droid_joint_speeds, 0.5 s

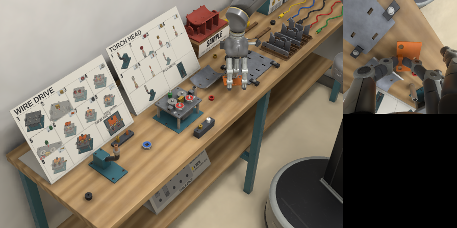R joints 50 34 2 110 -9 42 -127, 401 -373 946, 2 4 -100, 43 90 5, 5, tips 0 -15 175, 30 95 176, 0 14 178, -30 95 176. Torso joints 838. Base. Camera 1423 954 2221, -35 -65 -68, -88 48 0

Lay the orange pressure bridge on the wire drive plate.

[0.00, 0.00, 0.00, 0.00, 0.00, 0.00, 0.00, 1.00, 0.000, 0.000, 0.000, 0.000, 0.000, 0.000, 0.000, 0.000, 0.000, 0.000, 0.000, 0.000, 0.000, -0.051, 0.000, -0.002]
